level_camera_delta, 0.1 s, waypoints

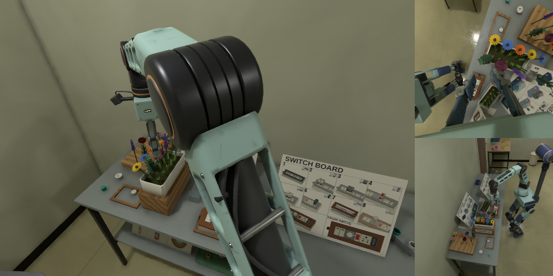R -174 368 484, -1 100 0, -30 0 96, 47. Base. Camera 1536, 0 57 82, 100 0 0

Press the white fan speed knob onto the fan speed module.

R500500500 B510532500
